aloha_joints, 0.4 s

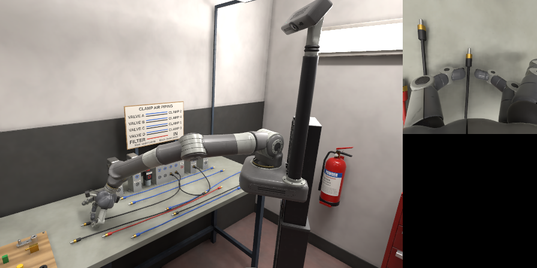R joints -46 83 -53 61 -73 -51 -153, 820 344 9, 40 31 -86, 75 -65 12, 17, tips 0 -21 158, 30 125 157, 0 19 160, -30 125 157. Torso joints 882. Base. Camera 47 1106 720, 29 -92 -27, -95 -30 2
[-0.809, 1.443, -0.924, 1.068, -1.271, -0.885, -2.664, 0.11, 0.000, -0.021, 0.158, 0.030, 0.125, 0.157, 0.000, 0.019, 0.160, -0.030, 0.125, 0.157, 0.882, 0.000, 0.000, 0.000]

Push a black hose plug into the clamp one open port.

[-0.806, 1.453, -0.920, 1.060, -1.267, -0.878, -2.668, 0.07, 0.000, -0.017, 0.157, 0.030, 0.125, 0.157, 0.000, 0.015, 0.160, -0.030, 0.124, 0.157, 0.882, 0.000, 0.000, 0.000]
